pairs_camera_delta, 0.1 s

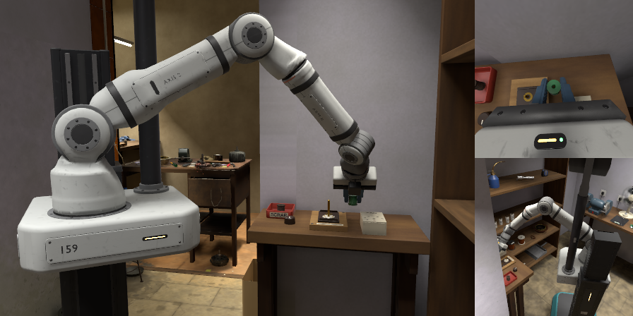R 335 116 1120, 18 64 75, 97 1 -24, 24. Base. Camera 323, -1 -99 -12

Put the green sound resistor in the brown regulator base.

position x=-49 y=-8 z=+4 rotation rx=-0.1 ry=-0.3 rz=+0.3 grip=-23 | base forward=+0 left=+0 turn_left=+0.0
